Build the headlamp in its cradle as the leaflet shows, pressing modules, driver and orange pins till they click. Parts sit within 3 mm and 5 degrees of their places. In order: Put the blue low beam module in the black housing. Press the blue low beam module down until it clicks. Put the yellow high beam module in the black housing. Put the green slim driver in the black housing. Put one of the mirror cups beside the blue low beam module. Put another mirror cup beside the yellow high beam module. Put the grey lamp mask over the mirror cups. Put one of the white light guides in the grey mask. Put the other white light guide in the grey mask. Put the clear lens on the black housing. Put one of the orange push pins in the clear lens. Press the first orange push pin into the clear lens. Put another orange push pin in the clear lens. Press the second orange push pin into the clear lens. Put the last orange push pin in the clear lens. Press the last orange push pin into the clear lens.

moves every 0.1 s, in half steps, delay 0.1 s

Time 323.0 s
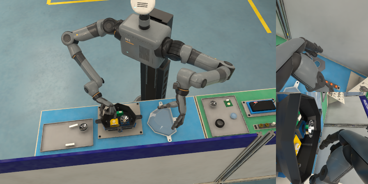C556 R441838434496564424598487483045t517504624i527589625m506544575r487540567e386775549 L533760393428566477441459570096t517513622i529394623m506393625r482393621e618760467

R398496480507546499500
R398498480508546500500
R399504479508546500500
R408516479506544500500
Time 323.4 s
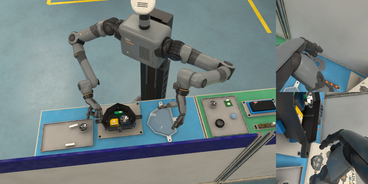C556 R419838430472569434587488451045t517504624i527589625m506544575r487540567e392787557 L533760393428566477441459570096t517513622i529394623m506393625r482393621e618760467

R429544484503536500500
R454568488503524500500
R478564493
R494548497
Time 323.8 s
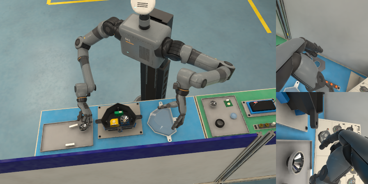C556 R404848428459572444574490433045t517504624i527589625m506544575r487540567e399798556 L533760393428566477441459570096t517513622i529394623m506393625r482393621e618760467

R503528500
hold
hold
hold
